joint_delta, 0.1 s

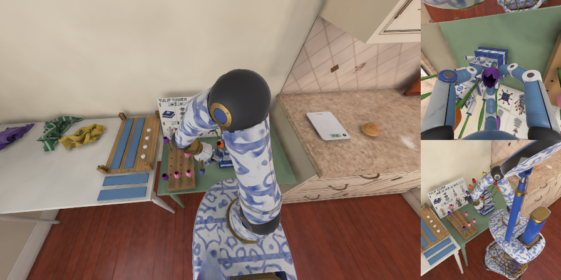R joints -32 21 12 131 -39 53 18, 335 104 232, 11 -50 -86, 58 74 -35, 35, tips 0 -26 146, 22 12 146, -21 12 145. Torso joints 593. Base. Camera 11 146 866, 57 -4 -82, -7 -100 0

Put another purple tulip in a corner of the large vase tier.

R497483510491520524487514t500494500i507504501m493504501 B500500500
